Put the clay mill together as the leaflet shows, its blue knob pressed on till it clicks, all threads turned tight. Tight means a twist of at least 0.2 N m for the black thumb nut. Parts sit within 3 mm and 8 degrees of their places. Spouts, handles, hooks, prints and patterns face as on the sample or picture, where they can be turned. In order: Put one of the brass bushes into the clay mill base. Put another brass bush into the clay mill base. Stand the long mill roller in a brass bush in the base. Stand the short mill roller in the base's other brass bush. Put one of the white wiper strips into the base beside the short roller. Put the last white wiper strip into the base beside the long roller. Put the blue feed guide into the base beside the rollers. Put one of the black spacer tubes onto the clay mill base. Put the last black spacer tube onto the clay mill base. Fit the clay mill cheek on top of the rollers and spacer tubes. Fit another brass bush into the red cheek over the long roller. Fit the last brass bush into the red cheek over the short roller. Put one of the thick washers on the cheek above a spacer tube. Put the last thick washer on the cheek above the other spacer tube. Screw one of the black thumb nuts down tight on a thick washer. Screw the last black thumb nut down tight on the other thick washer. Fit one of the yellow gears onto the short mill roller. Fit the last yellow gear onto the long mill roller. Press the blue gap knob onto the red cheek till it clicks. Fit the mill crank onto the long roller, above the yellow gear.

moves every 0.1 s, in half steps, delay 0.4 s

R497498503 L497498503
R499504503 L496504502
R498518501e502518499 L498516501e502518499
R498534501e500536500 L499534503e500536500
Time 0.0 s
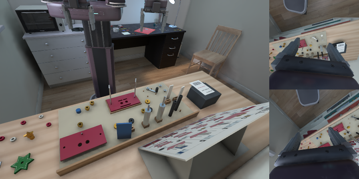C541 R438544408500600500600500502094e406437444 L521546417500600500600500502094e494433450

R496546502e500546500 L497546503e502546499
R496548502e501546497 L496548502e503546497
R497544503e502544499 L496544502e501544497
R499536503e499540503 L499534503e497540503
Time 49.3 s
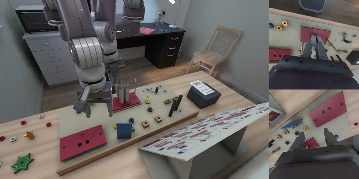C541 R472591320501600499401501490066e448481359 L480592366512599506589486543021e481474396

L503508501
L501506502
hold
hold
hold
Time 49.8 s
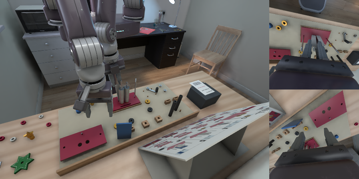C541 R472591320501600499401501490066e448481359 L480593366512599506589486543021e481474395

L499498503
L499500503
L502502505496500506500
L510502509493500514500
L518502505495500519500
L521502502499500518500
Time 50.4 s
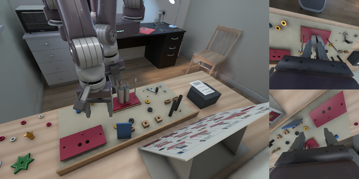C541 R472591320501600499401501490066e448481359 L480594366512599506589486543021e481475395

L513500501500500511500
L505498502502500504500
L499498503
hold
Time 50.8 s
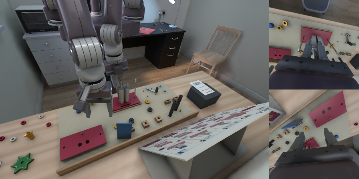C541 R472591320501600499401501490066e448481359 L482595366504600503590495543021e486474395

hold
hold
L501498502500500500510
L501498502500500500506
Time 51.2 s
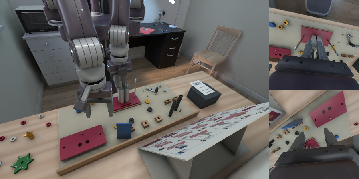C541 R472591320501600499401501490066e448481359 L484595366498600504590500544021e489474394

hold
hold
L499492503
L499480503
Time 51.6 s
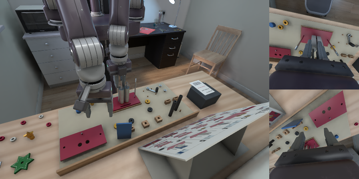C541 R472591320501600499401501490066e448481359 L484595366499600504590499543031e489474394

R501494502 L502456504
R503484503 L502430504
R517476499 L516416502
R540474491 L540416498
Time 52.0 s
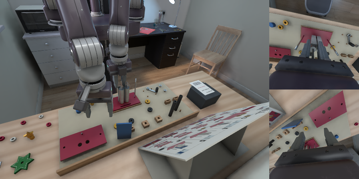C541 R472591320501600499401501490066e448481359 L484595366499600504590499543027e489474394

R560484482 L567444494500500500500
R575496478 L591484488
R575508478 L605512485499500498500
R564514481 L607524486
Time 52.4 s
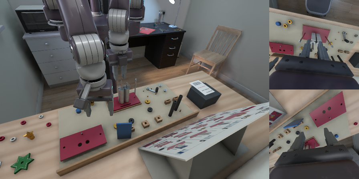C541 R473588319501600499401501490066e448480360 L485581366499600503590500543027e490464401

R543516488 L604528489
R524514496 L604528489497500499500
R509510500 L605528486497500497500
R501504502 L604526487
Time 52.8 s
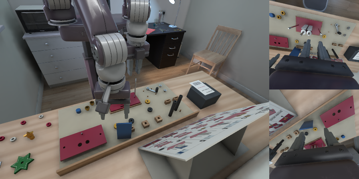C541 R488587315500600500401500490066e455488359 L503576363498600503590500543027e501461402

L605528486
L605528486497500499500
L597530488497500497500
L586530491
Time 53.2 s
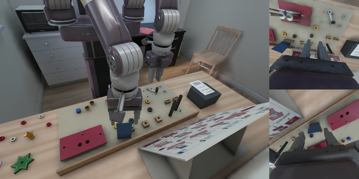C541 R495590313500600500401500490066e459494358 L525582360498600502590501543027e515468399

L563528494
L538526497
L517520499
hold
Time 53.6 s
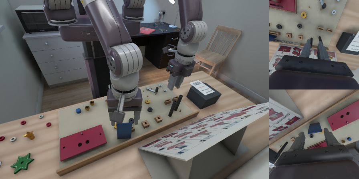C541 R495591313501600500401501490066e459494358 L547588356499600501590501543027e528478398

hold
hold
hold
hold
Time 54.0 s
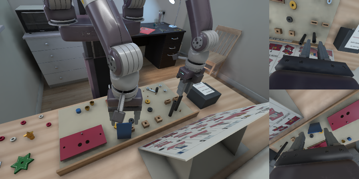C541 R495591313501600500401501490066e459494358 L556594355499600501590500543027e533485397

L498498501
hold
L496498502
R496498502
hold
R498500501 L498498501
R498506501
R496516502500498500500
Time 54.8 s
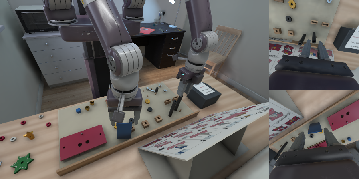C541 R495591313501600500401501490066e459494358 L556594355500600500590500543027e533485397

R496528502
R496536502500500500500
R499532503
R499522503
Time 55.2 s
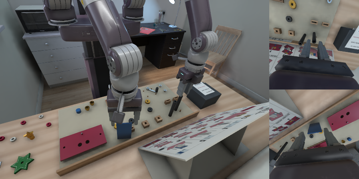C541 R494591313501600500401501490066e459495358 L556594355500600500590500543027e533485396

R499510503
hold
hold
R498498501500500500460
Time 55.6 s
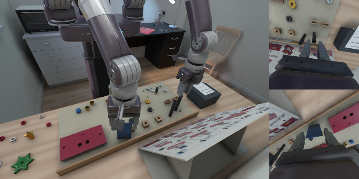C541 R494598313500600500401500489066e459500357 L556594355500600500590500543027e533485397

R498498501500500500460
R496498502500500500460
R497498503500500500490
R499496503500500500490
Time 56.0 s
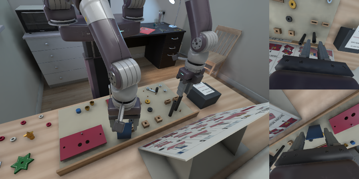C541 R494600313500600500401500489066e460501357 L556594355500600500590500543027e533485397

R499486503500500500490
R498472501
R497454503
R499440512500498500500
R497448543501490497500
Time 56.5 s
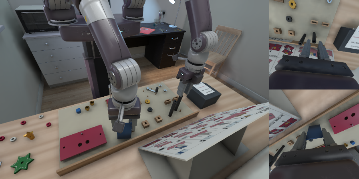C541 R494600313500600500401500489055e460501357 L556594355500600500590500543027e533485397

R494468577503482497500
R492492597503478497500
R493508604503476497500
R494516605503474497500
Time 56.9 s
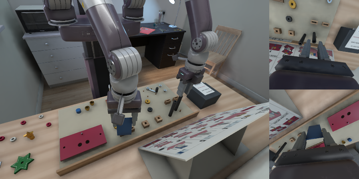C541 R494591314501600500401500489055e459494359 L556594355500600500590500543027e533485397

R495518603502476495500
R495516592502478495500
R494516575503482497500
R495516553502488499500
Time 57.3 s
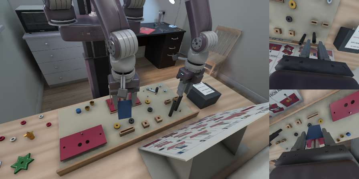C541 R493589332503600501403503474055e459481367 L556594355500600500590500543027e533485397

R496514530502494499500
R497508512
R498502505499498498500
hold
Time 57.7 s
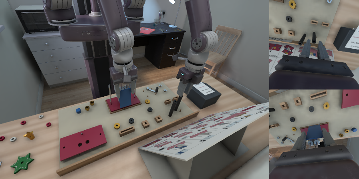C541 R492593351506600502409506459055e461477375 L556594355500600500590500543027e533485396

R498498501500500500500
hold
hold
R499502503 L498506501
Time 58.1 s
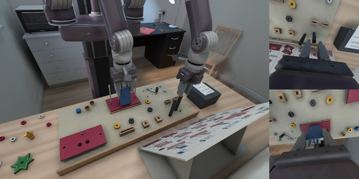C541 R492595355506600503410507456055e461478376 L556594355500600500590500543027e533485396

R499506503 L497516503
R499508503 L497528503
R498506501 L499536503
R498502501 L498532501
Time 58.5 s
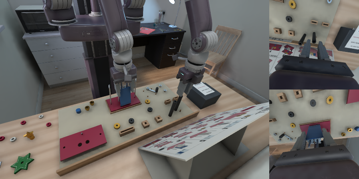C541 R492595355506600503410507456055e462478376 L556594355500600500590500543027e533485396

L498520501
L496508502
hold
hold
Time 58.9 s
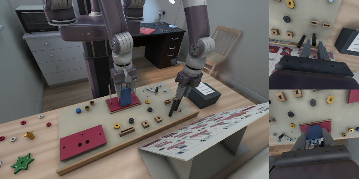C541 R492597355506600503410507456055e462479376 L556600355500600501590500543027e534490395

hold
R496500500
hold
R498502501497500503500
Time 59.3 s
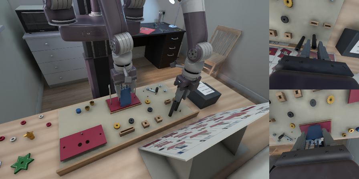C541 R492597355506600503410507456055e462479376 L556603355500600500590500543027e534492395

R502506504496500506500
R502508505496500506500
R503508503496500506500
R503506501498500505500
R501504502
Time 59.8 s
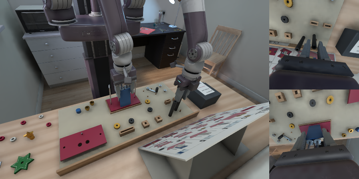C541 R492597355505600502410506456055e463480376 L556603355500600500590500543027e534492395

hold
hold
R499500503500500500539 L498498501500500500473
hold
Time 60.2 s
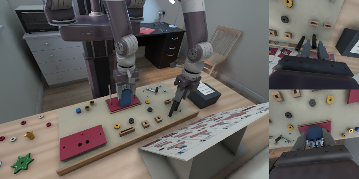C541 R493599356500600500410500456055e465482377 L556603355500600500590500543027e534492395

hold
hold
R496496502 L499496503
R496484502 L499488503
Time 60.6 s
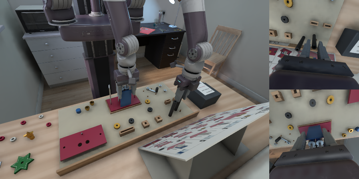C541 R493599356500600500410500456072e466482377 L556603355500600500590500543015e534492395

R497468499 L496474502
R497440497500504500500 L493454503
R487424490500510500500 L487438506
R470438467500532500500 L472424510
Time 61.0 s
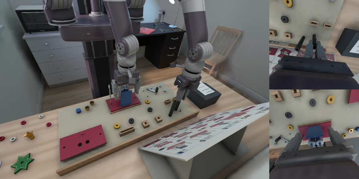C541 R493599356500600500410500456094e466482377 L556603355500600500590500543014e534492395

R454470444500554500500 L452420515
R443504429500566500500 L430428520
R437532427500568500500 L416444524
R437544425500570500500 L411452526
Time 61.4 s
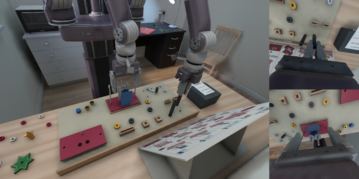C541 R492587354501600499408500462094e462473379 L555593356500600500590500543014e533484397

R437546427500570500500 L410454529
R440546428498570501500 L408456529
R440544428498570501500 L408456529
R439546426498572501500 L406456530501500502500
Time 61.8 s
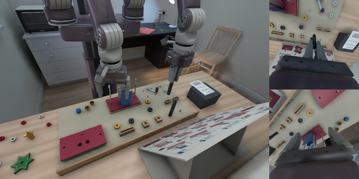C541 R480589339501600500400501509094e454474371 L540578360500600500590500543014e524469402

R440546428498570501500 L408460529
R445544435498562501500 L418468527
R456536445498552501500 L433478523
R471530463498536501500 L454494516
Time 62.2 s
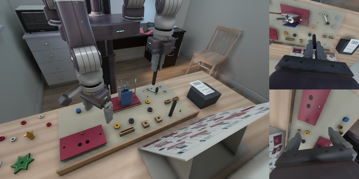C541 R467599323501600501418500558094e448484359 L521569366501600500590500543014e512458408

R482520479496522502500 L474508509
R492512491
R499502498498504501500
hold
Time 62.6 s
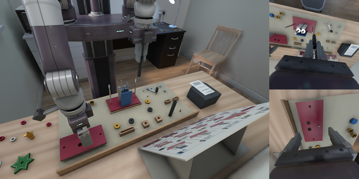C541 R457608309501600501450500587094e440495350 L505563371500600500590500543014e502451414

L500498504
hold
hold
hold
